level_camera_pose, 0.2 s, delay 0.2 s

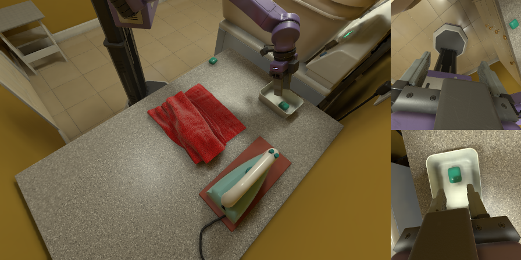R 359 510 476, 30 90 -33, -74 0 -68, 42. L 53 277 959, 0 100 0, -5 0 -100, 94. Camera 586, 5 87 49, 100 -5 0
R590628369530590467426500432042 L513569490500600500495500400094

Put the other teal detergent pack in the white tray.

R570628387524594476431499428042
